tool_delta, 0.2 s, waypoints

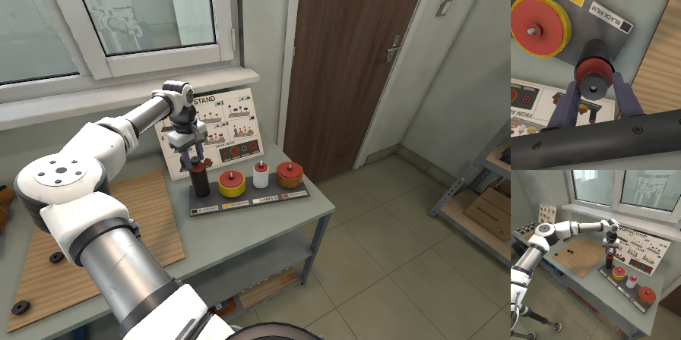R -200 474 568, 1 100 1, -61 1 -79, 41. Base. Camera 659, 0 67 74, 100 0 0

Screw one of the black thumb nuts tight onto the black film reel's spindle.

R501499500501500440500 B500500500
